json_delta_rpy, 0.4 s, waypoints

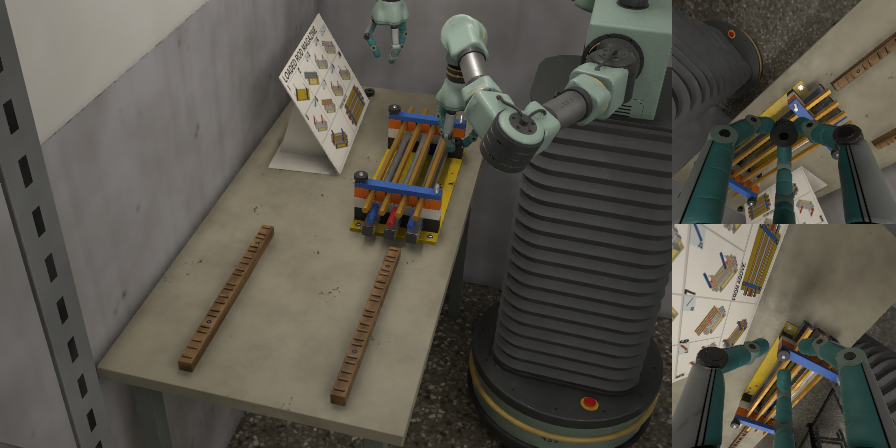R 589 -59 236, 1 0 -100, -100 -5 -1, 39, tips 0 -28 146, 24 14 146, -24 14 146. L 329 330 236, -1 0 -100, 15 99 0, 26, tips 0 21 146, 18 -11 146, -17 -10 146. Base. Camera 71 1858 1119, 27 -77 -58, -95 -32 0

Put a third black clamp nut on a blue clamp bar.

{"right": {"position": {"x": 2.2, "y": -0.7, "z": -1.1}, "rotation": {"roll": 0.0, "pitch": 0.2, "yaw": 0.0}, "thumb": {"thumb_x": 0.0, "thumb_y": -0.1, "thumb_z": 0.0}, "index": {"index_x": -0.1, "index_y": 0.8, "index_z": -0.1}, "middle": {"middle_x": -0.1, "middle_y": 0.1, "middle_z": -0.1}}, "left": {"position": {"x": 2.1, "y": -0.8, "z": -0.1}, "rotation": {"roll": 0.0, "pitch": 0.1, "yaw": 0.0}, "grip": 0.08, "thumb": {"thumb_x": 0.0, "thumb_y": -10.8, "thumb_z": -4.5}, "index": {"index_x": -13.0, "index_y": 7.3, "index_z": -6.3}, "middle": {"middle_x": 12.6, "middle_y": 7.3, "middle_z": -6.7}}, "base": {"forward": 38.4, "left": -27.2, "turn_left": 7.5}}
